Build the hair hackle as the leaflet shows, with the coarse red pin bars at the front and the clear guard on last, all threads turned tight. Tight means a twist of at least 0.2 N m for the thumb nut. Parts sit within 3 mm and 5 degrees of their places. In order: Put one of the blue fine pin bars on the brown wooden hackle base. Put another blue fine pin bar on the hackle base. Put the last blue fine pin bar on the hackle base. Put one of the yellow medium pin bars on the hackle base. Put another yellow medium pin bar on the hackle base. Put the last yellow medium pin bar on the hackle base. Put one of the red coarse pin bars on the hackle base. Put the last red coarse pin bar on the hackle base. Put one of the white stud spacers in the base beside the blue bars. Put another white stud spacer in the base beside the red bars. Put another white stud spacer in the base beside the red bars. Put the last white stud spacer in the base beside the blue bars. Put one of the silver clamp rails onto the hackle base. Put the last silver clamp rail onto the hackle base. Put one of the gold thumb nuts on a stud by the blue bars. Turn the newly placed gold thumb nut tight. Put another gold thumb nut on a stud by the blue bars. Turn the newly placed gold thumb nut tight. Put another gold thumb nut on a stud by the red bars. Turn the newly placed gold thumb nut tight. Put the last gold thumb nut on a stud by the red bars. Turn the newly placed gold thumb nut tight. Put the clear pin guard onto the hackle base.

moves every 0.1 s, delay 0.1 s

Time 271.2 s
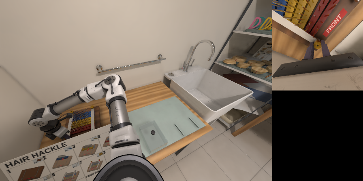C541 R394649308500600500589500454024e476565334

R500500500500538501500
R500500500500516501500
hold
hold
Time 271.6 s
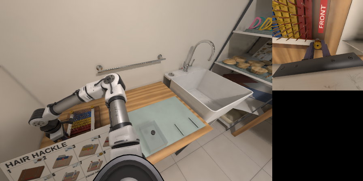C541 R394650308500600500561500420024e476563333

R500500499500500500510
R500500499500500500507
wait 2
R500500501500496501500
R500500501500477500500
